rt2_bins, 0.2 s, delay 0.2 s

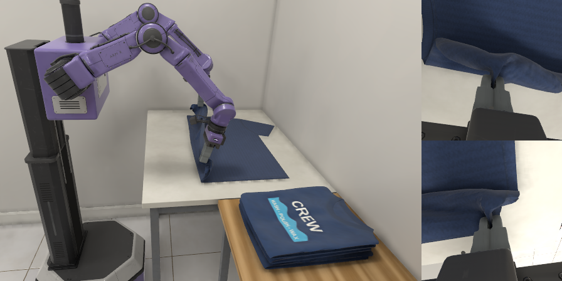R 511 -226 80, -30 0 -95, -1 -100 0, 4. L 560 256 132, -6 0 -100, -1 -100 0, 4. Base. Camera 347 -1206 638, 17 88 -44, 99 -16 6

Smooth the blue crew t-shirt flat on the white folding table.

0 113 128 129 128 121 128 255 107 128 130 129 126 128 255 128 128 128
